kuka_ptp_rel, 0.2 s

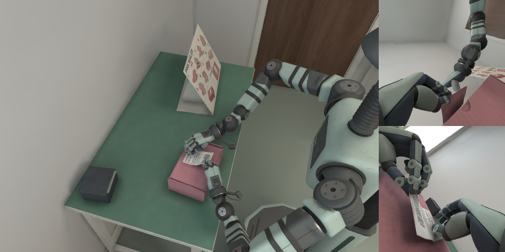R joints 82 30 58 97 -23 20 -96, 557 34 877, 42 46 -79, 53 58 62, 12, tips 13 29 103, 18 54 105, 3 54 106, -11 54 102. L joints 56 47 61 102 -64 -10 -120, 473 66 892, 62 -69 -37, -25 28 -93, 0, tips 12 -34 104, 21 -40 105, 5 -42 104, -8 -36 47. Torso joints 723. Base. Camera 308 656 1830, 25 -60 -76, -92 -38 0

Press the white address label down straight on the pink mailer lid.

R: GRIP(21.7)
R: SET_thumb({thumb_x -0.1, thumb_y -2.2, thumb_z 0.2})
L: SET_thumb({thumb_x -1.4, thumb_y 14.1, thumb_z 5.5})
L: SET_index({index_x 2.0, index_y -7.8, index_z 3.0})
L: SET_middle({middle_x 0.9, middle_y -7.9, middle_z 4.6})
